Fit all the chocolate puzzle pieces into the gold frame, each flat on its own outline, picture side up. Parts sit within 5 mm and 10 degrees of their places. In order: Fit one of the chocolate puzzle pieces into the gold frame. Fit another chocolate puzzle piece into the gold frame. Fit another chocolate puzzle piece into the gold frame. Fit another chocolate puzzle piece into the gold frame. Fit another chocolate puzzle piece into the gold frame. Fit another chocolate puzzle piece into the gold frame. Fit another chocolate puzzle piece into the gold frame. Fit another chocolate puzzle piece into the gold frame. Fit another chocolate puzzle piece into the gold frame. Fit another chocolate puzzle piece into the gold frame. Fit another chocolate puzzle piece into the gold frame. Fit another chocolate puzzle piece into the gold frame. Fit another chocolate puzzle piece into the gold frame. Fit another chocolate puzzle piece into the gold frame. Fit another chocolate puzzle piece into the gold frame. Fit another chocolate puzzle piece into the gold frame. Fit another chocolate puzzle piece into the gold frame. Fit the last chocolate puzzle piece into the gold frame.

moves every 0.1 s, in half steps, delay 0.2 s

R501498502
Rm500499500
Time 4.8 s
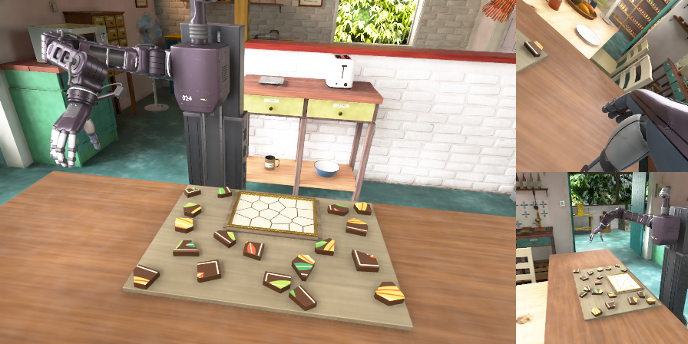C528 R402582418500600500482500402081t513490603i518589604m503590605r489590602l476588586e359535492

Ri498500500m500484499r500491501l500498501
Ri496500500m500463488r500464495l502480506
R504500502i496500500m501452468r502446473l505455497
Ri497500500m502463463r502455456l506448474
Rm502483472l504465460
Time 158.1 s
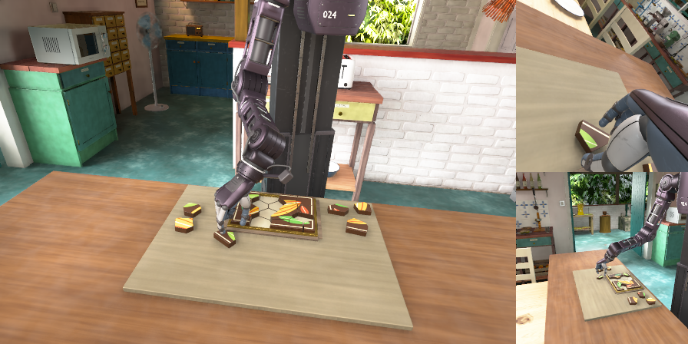C528 R491611392501600500418501442025t512513604i512566606m506537562r492534555l482533550e498553472

hold
R501500502
hold
hold
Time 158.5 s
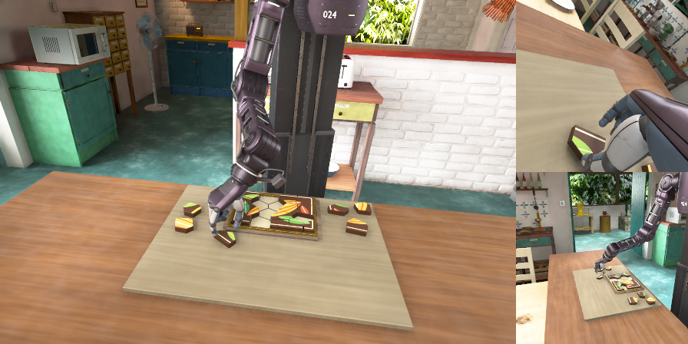C528 R488612391500600500416500446025t512513604i512566606m506537562r492534555l482533550e498552471

R504508499
R506516501
R506520501
R503518500t500505500i500494500
R502514499
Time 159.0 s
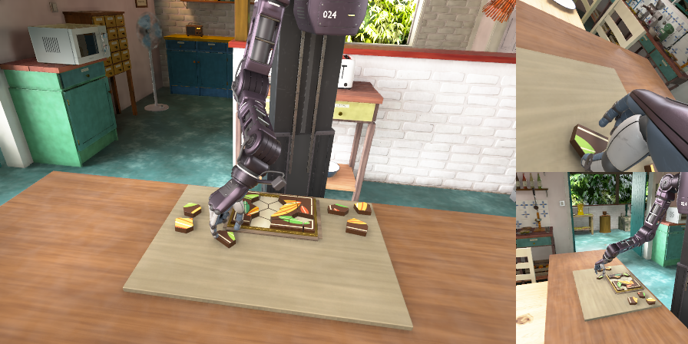C528 R488613391500600500416500446025t512513604i512566606m506537562r492534555l482533550e499552470

Rt500505500i500494500
R503502500t500504500i500494500
Rt500502499i500496499
Rt501507499i501491498m500500498r500500498l501500499
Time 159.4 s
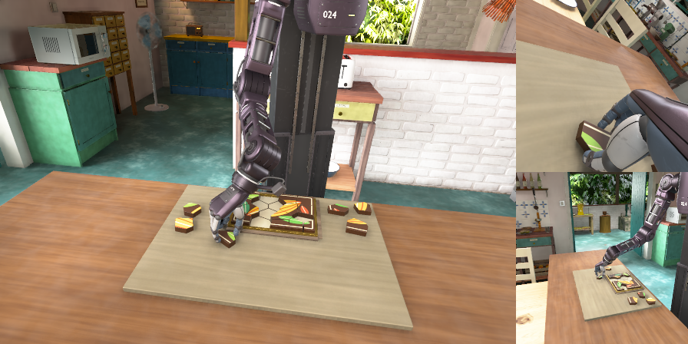C528 R489616391500600500416500446019t512517605i512561606m506537562r492534555l482533550e500552469

Rt501508498i502491497m500500497l501500498
R501500502t501510498i501491498r500500497
Rt501510498i501491498m500500497l501500498
Rm500500497r500500498l501500498
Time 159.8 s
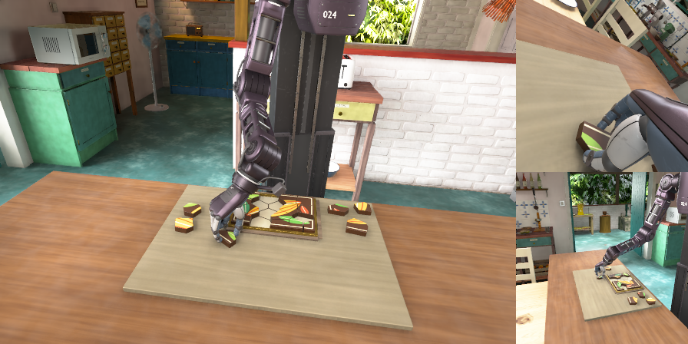C528 R489616391500600500416500446018t513518604i513559605m506537560r492534554l482533548e500552469

R501498502t501510498i501490498r500500498
R501492502m500500497r500500498l500500498
R501484502r500500498l500500498
R502474499500498500500m500500498r500500498
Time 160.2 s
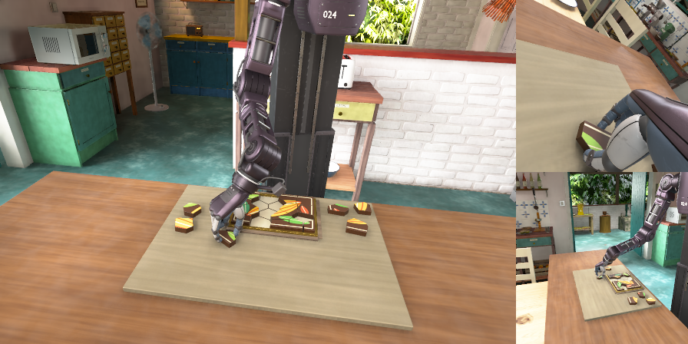C528 R489616391500600500416500446017t513518604i513559605m506537557r492534551l483533546e500552469

R502466499500494500500t501511498i502489498m500500498r500500498l500500498
R501460502500488500500r500501498l500501499
R501466504501480502500m500501498l500501499
R503472503501468502500
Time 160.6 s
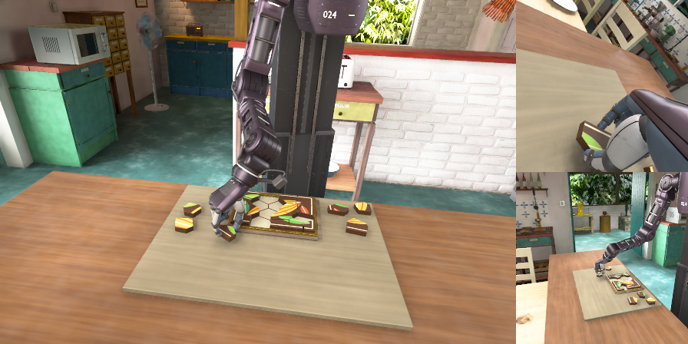C528 R489611391500600500417500444017t513518604i513559605m506537554r492534549l482533544e498552470

R503482503500456500500t501512498i501488497r500501499l500501499
R504492505499444498500e435484525
R505498506500430500500
R505500506500418500500r499501499
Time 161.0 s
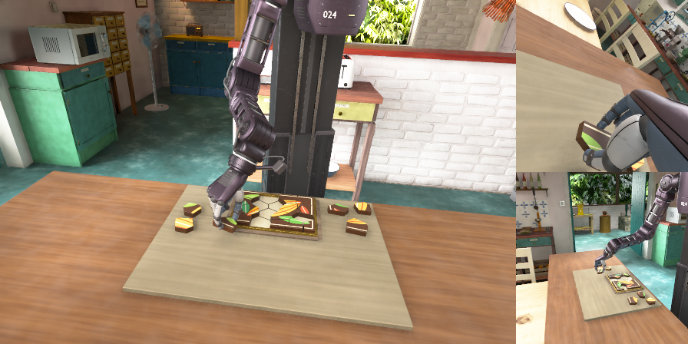C528 R489606392500600500433500426017t513518604i513559606m506538553r492535548l482534543e492552474

R506498508500410500500
R509498511499400498500
R510500512500400497500
R507500512500410497500
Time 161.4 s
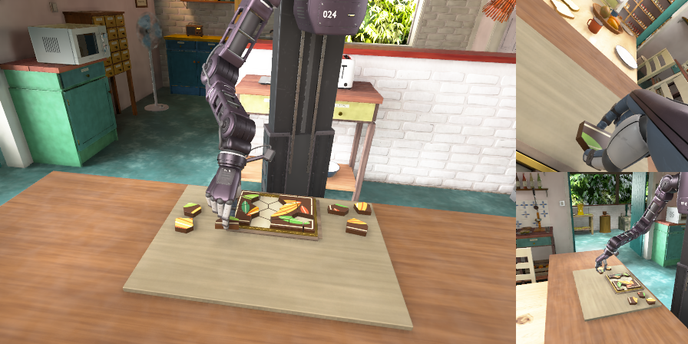C528 R490606393499600500483500401017t513518604i513559605m506538552r491536547l482535543e476545478

R505498512502420499500
R505498512500426500500
R503498513500430500500
R503498513500432500500
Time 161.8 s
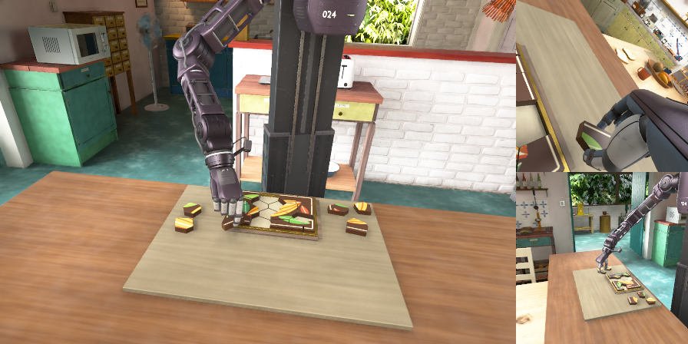C528 R492607395500600501542501409017t513518604i513559605m506538552r491536547l482535543e461531470

R507496512500432500500
R515496518500418497500
R519498526500400497500
R521498532499390498500
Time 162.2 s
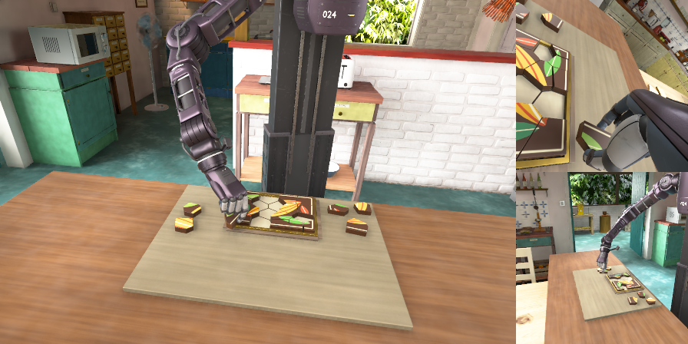C528 R492606398499600500579501438017t513518604i513559605m506538552r491536547l482535543e459524463

R524498535500390500500
R525498539500398500500
R525498542501406502500
R527500545501414502500e522490466
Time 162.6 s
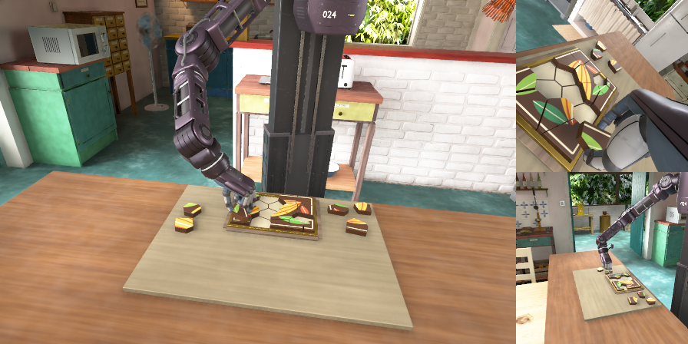C528 R496606404500600500600500506017t513518604i513559605m506538552r491536547l482535543e466528457

R528500547500422503500e512480464
R526498546500432500500e504476471
R525498549500440500500e501480476
R527498548500450500500e499482483
